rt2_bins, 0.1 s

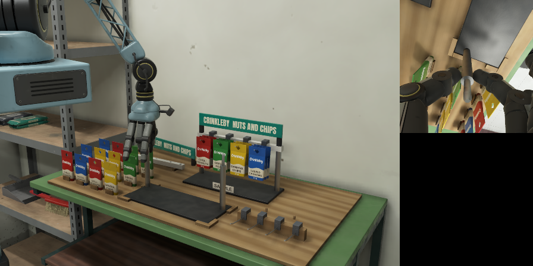R 554 305 168, 0 0 -100, -82 -57 0, 17, tips 0 -21 175, 30 95 176, 0 20 178, -30 106 172. Camera -186 -925 614, 60 75 -26, 78 -62 0

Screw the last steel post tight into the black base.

0 127 128 128 128 128 162 217 128 128 128 128 128 128 128 129 128 128 128 128
